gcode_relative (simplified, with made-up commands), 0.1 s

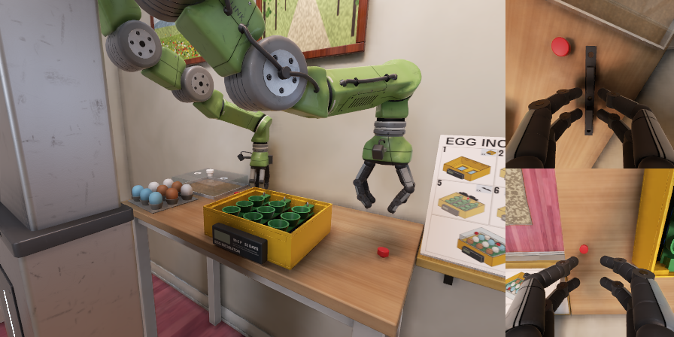R 395 -338 125, 0 0 -100, 0 100 0, 31, tips 18 -24 147, 18 23 147, -18 24 147, -18 -24 147. L 574 126 29, 0 0 -100, 94 35 0, 22, tips 18 19 147, 18 -19 147, -18 -18 147, -18 19 147. Base. Camera -210 -439 320, 78 59 -21, 61 -79 0

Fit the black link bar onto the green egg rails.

T1 G91 G1 X0.0 Y0.0 Z0.0 A0.0 B0.0 C0.0 S31.3
T2 G91 G1 X-0.2 Y0.0 Z-2.8 A0.0 B0.0 C0.0 S21.9
